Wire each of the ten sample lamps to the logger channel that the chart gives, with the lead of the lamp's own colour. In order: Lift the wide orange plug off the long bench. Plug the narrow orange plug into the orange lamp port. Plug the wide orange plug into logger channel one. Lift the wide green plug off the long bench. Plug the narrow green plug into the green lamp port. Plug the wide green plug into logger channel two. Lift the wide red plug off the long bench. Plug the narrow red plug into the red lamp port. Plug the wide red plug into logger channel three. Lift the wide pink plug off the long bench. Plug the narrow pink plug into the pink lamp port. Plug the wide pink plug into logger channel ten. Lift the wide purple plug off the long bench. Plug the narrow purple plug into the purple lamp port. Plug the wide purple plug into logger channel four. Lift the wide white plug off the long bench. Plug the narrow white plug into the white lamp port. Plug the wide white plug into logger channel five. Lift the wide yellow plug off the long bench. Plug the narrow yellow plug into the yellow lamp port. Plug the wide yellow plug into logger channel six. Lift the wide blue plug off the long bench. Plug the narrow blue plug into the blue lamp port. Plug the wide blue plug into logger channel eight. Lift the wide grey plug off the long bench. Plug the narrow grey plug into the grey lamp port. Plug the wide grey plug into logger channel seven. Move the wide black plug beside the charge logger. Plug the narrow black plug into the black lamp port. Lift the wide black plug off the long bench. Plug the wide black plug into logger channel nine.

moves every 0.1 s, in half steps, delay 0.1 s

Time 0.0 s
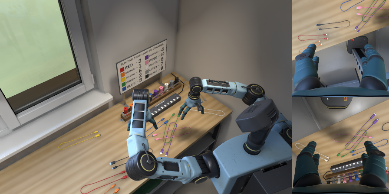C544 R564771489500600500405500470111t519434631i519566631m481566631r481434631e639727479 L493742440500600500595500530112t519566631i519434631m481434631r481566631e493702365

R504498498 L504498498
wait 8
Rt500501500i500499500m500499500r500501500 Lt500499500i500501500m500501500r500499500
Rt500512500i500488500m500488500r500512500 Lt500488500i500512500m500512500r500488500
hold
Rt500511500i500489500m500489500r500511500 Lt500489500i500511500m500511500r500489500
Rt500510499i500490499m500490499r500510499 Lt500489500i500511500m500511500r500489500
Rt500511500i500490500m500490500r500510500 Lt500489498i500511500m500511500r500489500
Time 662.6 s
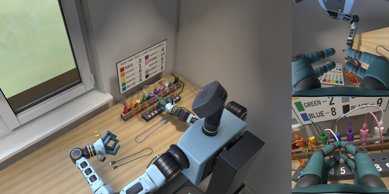C544 R523805547436516576577515562000t519495631i519506632m481510632r481494632e623801467 L463762436592499540508598484020t519518609i519482609m481482609r481518609e464770359

R502504499
R504502498
R504498498
hold
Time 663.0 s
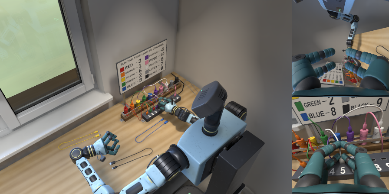C544 R523805547436517575577515562000t519495631i519506632m481510632r481494632e623801467 L463762436592499540508598484020t519518609i519482609m481482609r481518609e464770359

hold
hold
hold
Rt500510495i500483491m500483492r500517492
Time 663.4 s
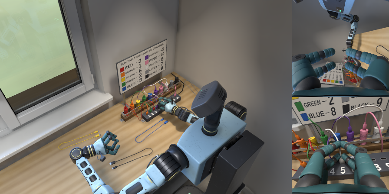C544 R523804547436517575577515562000t519495631i519506632m481510632r481494632e624801467 L463762436592499540508598484020t519518609i519482609m481482609r481518609e464770358

Rt500502498i500493495m500492496r500507496
Rt500493500i500505498m500502499r500495499
Rt500490500i500509499m500505499r500491499
Rm500506499r500491499
Rr500493500
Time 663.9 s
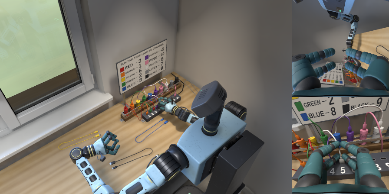C544 R523804547437517575577515562002t519490631i519509631m481512631r481491631e624801467 L463762436592499540508598484020t519518609i519482609m481482609r481518609e464770358

Ri500503500r500497500
Rm500501500
Rm500499500
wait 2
R505498497
R511494490
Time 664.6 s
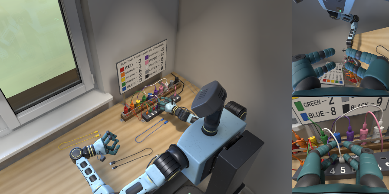C544 R523805547437517575577515562014t519485631i519515631m481515631r481485631e624801467 L463762436592499540508598484020t519518609i519482609m481482609r481518609e464770358

R521488479
R532482465e534494479
R543476451e549490472
R549468444498498496500t500497500i500504500m500504500r500497500
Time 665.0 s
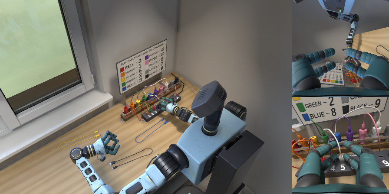C544 R525803544437517575577515562014t519485631i519515631m481515631r481485631e626801465 L463762436592499540508598484020t519518609i519482609m481482609r481518609e464770358

R533460453492492488500
R511456468486482476500
R484454481479466461500
R467456482475452448500
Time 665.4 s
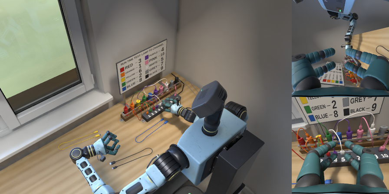C544 R530798537435523573576513564020t519482631i519518631m481518631r481482631e635797467 L463762436592499540508598484020t519518609i519482609m481482609r481518609e464770358

R467460472478440440500
R478462457481430436500
R496464440486422438500
R513466430487416440500
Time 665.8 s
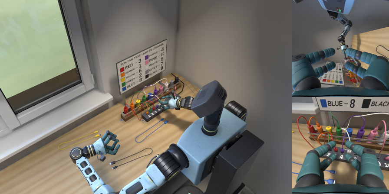C544 R525792533429549550558502581021t519482631i519519631m481519631r481482631e637786493 L463762436592499540508598484020t519518609i519482609m481482609r481518609e464770358

R532468423491412444500
R546468419493408448500
R561470418493408452500
R569474421493410457500
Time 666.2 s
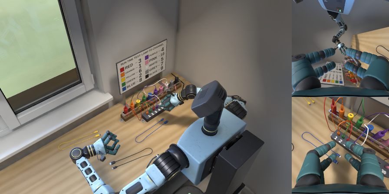C544 R528788521434573516517494598021t519482631i519519631m481519631r481482631e637773507 L463762436592499540508598484020t519518609i519482609m481482609r481518609e464770358

R564478434493424466500
R550484452493442477500
R533490471496466486500
R517494485497482493500
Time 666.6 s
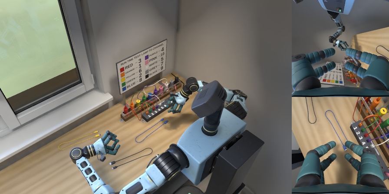C544 R537785509449585488474498597021t519482631i519519631m481519631r481482631e637766511 L463762436592499540508598484020t519518609i519482609m481482609r481518609e464770358

hold
hold
hold
hold
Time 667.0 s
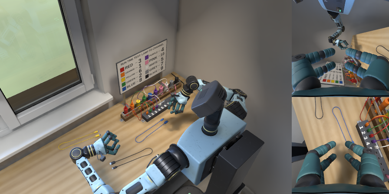C544 R539784507453587483467500594021t519482631i519519631m481519631r481482631e636765511 L463762436592499540508598484020t519518609i519482609m481482609r481518609e464770358

B500500496
B498501483
B496502466
B495504449
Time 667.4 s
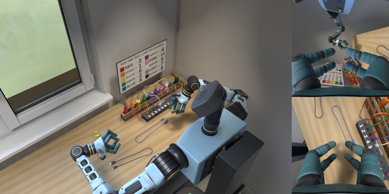C544 R542784508453587484470500595021t519482631i519519631m481519631r481482631e638765510 L464762439593499537507598484020t519518609i519482609m481482609r481518609e464770360

B494504438
B493505431
B493504432
B494504437
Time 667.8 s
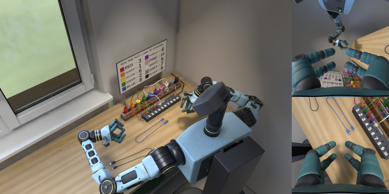C544 R561784509450587493487500599021t519482631i519519631m481519631r481482631e655765495 L472762455598499520504598483020t519518609i519482609m481482609r481518609e458770376

B495503449
B496502465
B498501483
hold
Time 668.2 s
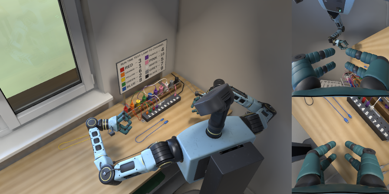C544 R575784508450586500500500600021t519482631i519519631m481519631r481482631e668765480 L480762466600499507502598482020t519518609i519482609m481482609r481518609e455770392

hold
hold
hold
hold
L494502501494494505500
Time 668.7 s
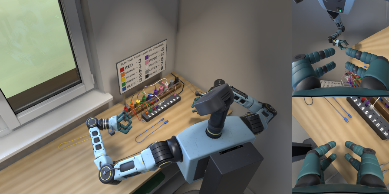C544 R575784508450587500500500600021t519482631i519519631m481519631r481482631e668765479 L479762466600499507502598482020t519518609i519482609m481482609r481518609e455770392

L480510505487488510500
L459520513472474520500
L441530517460462528500
L426536522449452537500
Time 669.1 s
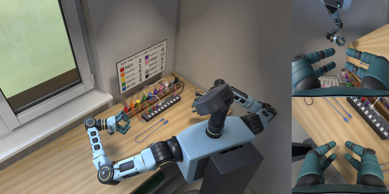C544 R575784508450587500500500600021t519482631i519519631m481519631r481482631e668765479 L476764467599506514498596474020t519518609i519482609m481482609r481518609e454768391

L419540525445446542500
L414544528441444543500
L413546530441444543500
L411548531441444543500
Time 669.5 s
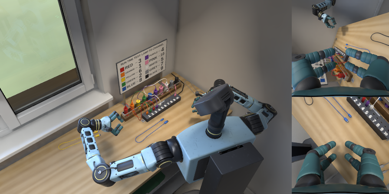C544 R575784507450587500500500600021t519482631i519519631m481519631r481482631e668765479 L463771472587534534489583445020t519518609i519482609m481482609r481518609e450759386

L408550530442442545500
L406550531440442546500
L406550531440442546500
L404550532440442546500
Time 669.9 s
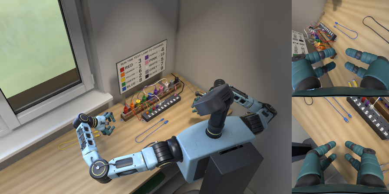C544 R575784508450587500500500600021t519482631i519519631m481519631r481482631e668765479 L448780478564565541493558419020t519518609i519482609m481482609r481518609e448751386

L404552532440442546500
L404554532440442546500
L404554532440442546500
L404556530441442548500
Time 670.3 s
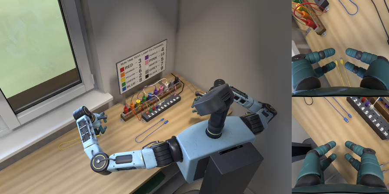C544 R575784508450587500500500600021t519482631i519519631m481519631r481482631e668765479 L432790483535589531510529405020t519518609i519482609m481482609r481518609e447752396

L405556529443444547500
L419562525451452541500
L436568519461462534500
L461578512474476524500
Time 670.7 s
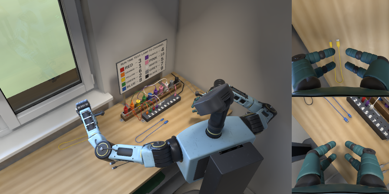C544 R575784508450587500500500600021t519482631i519519631m481519631r481482631e668765479 L417800487509599509534505406020t519518609i519482609m481482609r481518609e450753414

L482582504
L494572501
L502556499
L503534501
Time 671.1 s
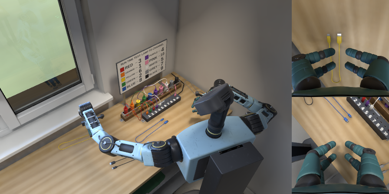C544 R575784508450587500500500600021t519482631i519519631m481519631r481482631e668765479 L413812488501600500541500409020t519518609i519482609m481482609r481518609e454755422

hold
hold
L504500498
hold
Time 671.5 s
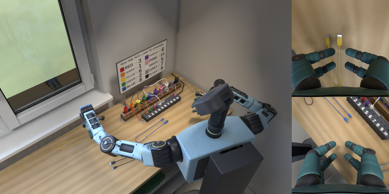C544 R576784508450587500500500600021t519482631i519519631m481519631r481482631e668765479 L413815488500600500541500409020t519518609i519482609m481482609r481518609e454757423

hold
L504506498
L505516502
L506534504
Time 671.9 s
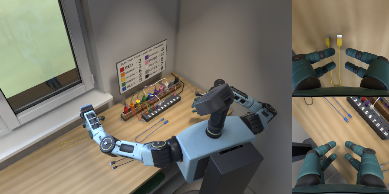C544 R575784508450587500500500600021t519482631i519519631m481519631r481482631e668765479 L413816488500600500541500409020t519518609i519482609m481482609r481518609e454757423

L508546507
L507548506
L506542504
L504536500
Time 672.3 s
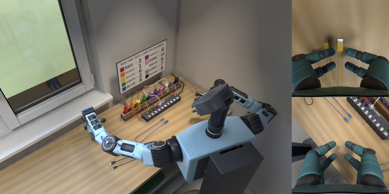C544 R575784508450587500500500600021t519482631i519519631m481519631r481482631e668765479 L414823489500600500541500409020t519518609i519482609m481482609r481518609e456759425

L502530499
L501522497
L502514499
hold
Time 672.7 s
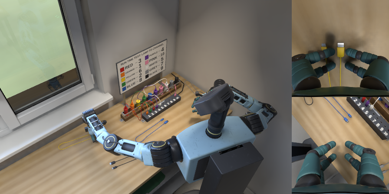C544 R575784508450587500500500600021t519482631i519519631m481519631r481482631e668765479 L414828489500600500541500409020t519518609i519482609m481482609r481518609e458760427

hold
hold
Lt500495500i500505500m500505500r500495500
hold
hold
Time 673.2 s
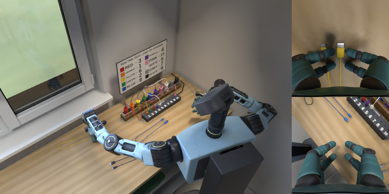C544 R576784508450587500500500600021t519482631i519519631m481519631r481482631e668765479 L414828489500600500541500409019t519517609i519482609m481482609r481517609e458760428

L501502497t500495500i500505500m500505500r500495500
Lt500501500i500499500m500505500r500495500
Lm500505500
Li500499500m500505500r500495500
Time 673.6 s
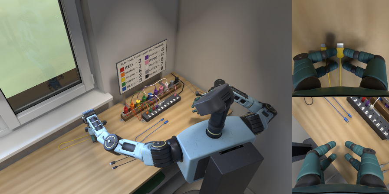C544 R576784508450587500500500600021t519482631i519519631m481519631r481482631e668765479 L414828489500600500541500409011t519513609i519486609m481488609r481511609e458760428

Lm500505500r500495500
Lm500504501
Lm500505501r500495501
Lm500505500r500495500
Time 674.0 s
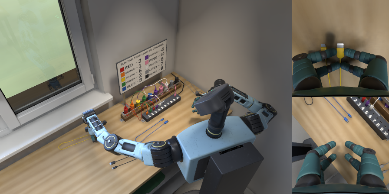C544 R576784508450587500500500600021t519482631i519519631m481519631r481482631e668765479 L414828489500600500541500409013t519514609i519485609m481493609r481507609e458760428

Lm500505500
Li500501499m500502498r500498498
Lt500498499i500504498m500504496r500496496
Lt500497499i500505498m500505496r500495496
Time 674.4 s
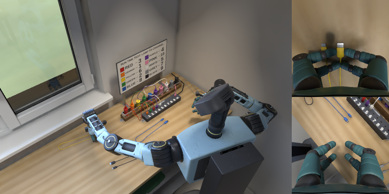C544 R576784508450586500500500600021t519482631i519519631m481519631r481482631e668765479 L414828489500600500541500409013t519514609i519485609m481493610r481507610e458760428

L503498496i500504498
L503488496
L503474496
L501462497
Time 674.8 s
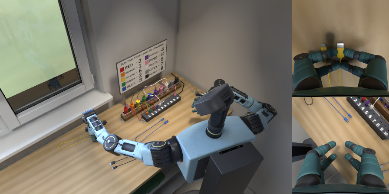C544 R575784508450587500500500600021t519482631i519519631m481519631r481482631e668765479 L414827489500600500541500409010t519513609i519487608m481494610r481507610e458760427

L503460496
L504468498
hold
L502490499
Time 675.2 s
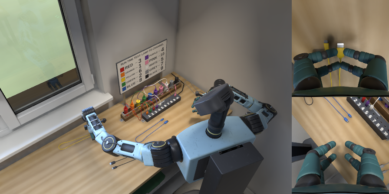C544 R576784508450587500500500600021t519482631i519519631m481519631r481482631e668765479 L414822489500600500541500409010t519513609i519487608m481494610r481507610e456759425

hold
hold
hold
L503486496
L503470496
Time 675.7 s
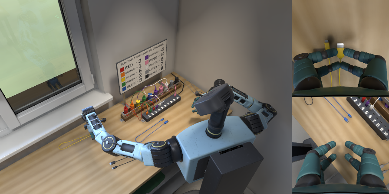C544 R575784508450587500500500600021t519482631i519519631m481519631r481482631e668765479 L414821489500600500541500409010t519513609i519487608m481494610r481507610e456759425

L501444497
L502422499
L502404499e484464494
L504400498
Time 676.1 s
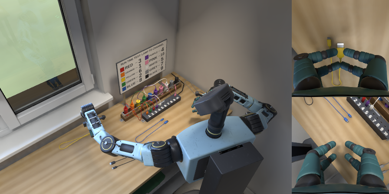C544 R575784508450587500500500600021t519482631i519519631m481519631r481482631e668765479 L414813489500600501541501409010t519513609i519487608m481494610r481507610e455757424

L503414496
L503436496
L501462497
L502480499
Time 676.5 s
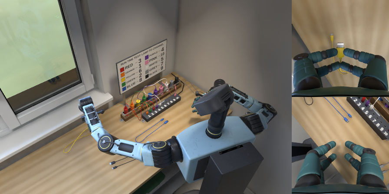C544 R576784508450587500500500600021t519482631i519519631m481519631r481482631e668765479 L414800489500600500541501409010t519513609i519487608m481494610r481507610e452752422

hold
hold
hold
B500500501
B500500509
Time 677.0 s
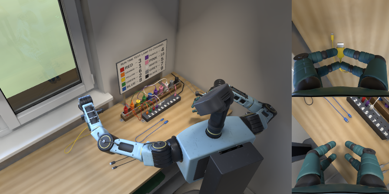C544 R575784508450587500500500600021t519482631i519519631m481519631r481482631e668765479 L414799489500600500541500409010t519513609i519487608m481494610r481507610e452751423

B500500524
B500500542
B500500557
B501500566
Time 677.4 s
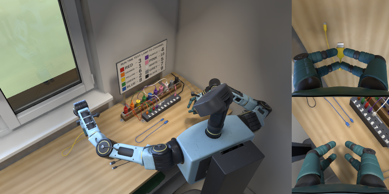C544 R567784507450586496492500600021t519482631i519519631m481519631r481482631e663765485 L407799476500600500548500412010t519513609i519487608m481494610r481507610e451751415

B501500570
B500500568
B500500560
B500500547
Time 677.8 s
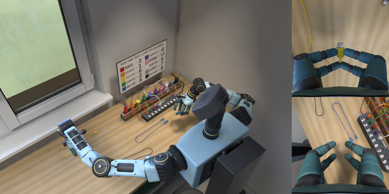C544 R546784504452587486473500596021t519482631i519519631m481519631r481482631e645765500 L395799442500600500564500423010t519513609i519487608m481494610r481507610e450751391

B500500531
B500501514
hold
hold
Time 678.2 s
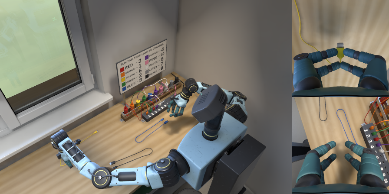C544 R538784501453587482466500594021t519482631i519519631m481519631r481482631e635765507 L393799428500600500570500428010t519513609i519487608m481494610r481507610e452751379

hold
L504498498
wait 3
L504498500502500499500
L508496503503500496500
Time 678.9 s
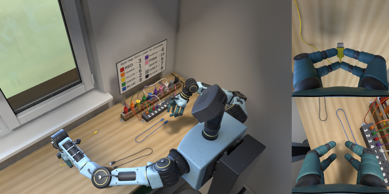C544 R538784501453587483466500594021t519482631i519519631m481519631r481482631e635765506 L393799428500600500570500428010t519513609i519487608m481494610r481507610e452751379

L516494506506500495500
L522490509509500491500
L530484512514500487500
L536480516517500481500
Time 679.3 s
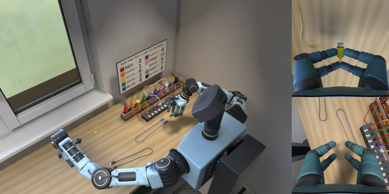C544 R538784501453587483466500594021t519482631i519519631m481519631r481482631e635765506 L395798429503600504570500428010t519513609i519487608m481494610r481507610e452751378

L544472519524500475500
L550466521528500471500
L556456524533500467500
L561446526536500463500
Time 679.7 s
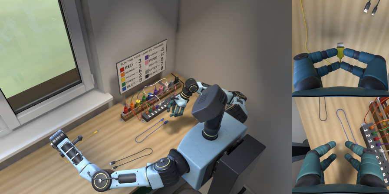C544 R538784501453587482466500594021t519482631i519519631m481519631r481482631e635765506 L402794433516597516570500428010t519513609i519487608m481494610r481507610e452752376

L566432528538502460500
L572420530541502456500
L578404534545502454500e499500485
L581392535546502452500e499498485
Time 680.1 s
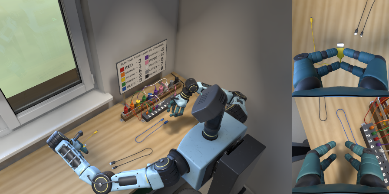C544 R538784501453587482466500594021t519482631i519519631m481519631r481482631e635765506 L412783438535587534569500428010t519513609i519487608m481494610r481506610e452753374

L581374535546504452500e500494487
L579362531545506450500e499488489
L576350530544506453500e493484499
L572340530540508454500
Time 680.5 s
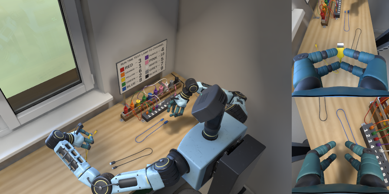C544 R538784501453587482466500594021t519482631i519519631m481519631r481482631e635765506 L425764444555565552568500427010t519513609i519487608m481494610r481506610e452752371

L568330527537510456500
L566324526534512460500
L566322526531512463500
L568324527528514465500
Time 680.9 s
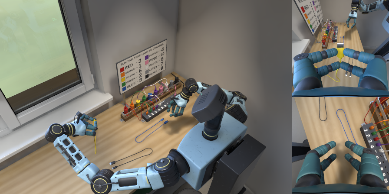C544 R538784501453587483466500594021t519482631i519519631m481519631r481482631e635765506 L435737448570541559565499424010t519513609i519487608m481494610r481506610e451750373

L574330529525514468500
L580340533522514472500e499470554
L588356536521514475500e500474551
L595372541518514476500
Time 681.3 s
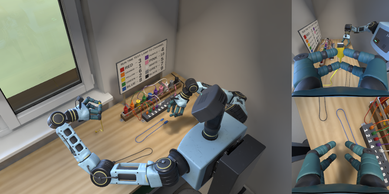C544 R538784501453587483466500594021t519482631i519519631m481519631r481482631e635765506 L446711453579521557559499419010t519513609i519487608m481494610r481506610e451745381

L604388546517512479500
L610402550513510481500
L618418557512510483500
L626432560511510486500
